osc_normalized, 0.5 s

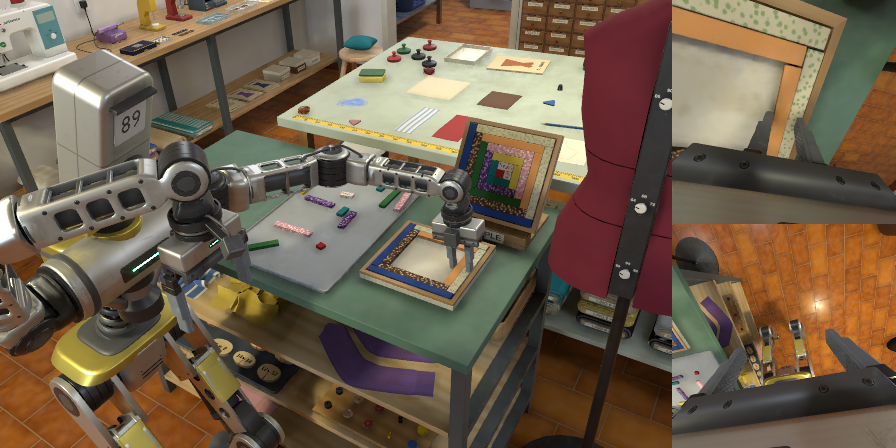R 394 -86 369, 0 0 -100, 0 -100 0, 110. L 501 541 36, 12 0 -99, 99 0 12, 30. Base. Camera 942 -504 927, -50 66 -56, 82 56 -8

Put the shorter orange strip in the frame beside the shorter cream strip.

[0.000, 0.000, 0.000, 0.000, 0.000, 0.000, -1.00, -0.037, 0.002, 0.113, 0.003, 0.170, 0.000, 0.46, 0.000, 0.000, 0.000]
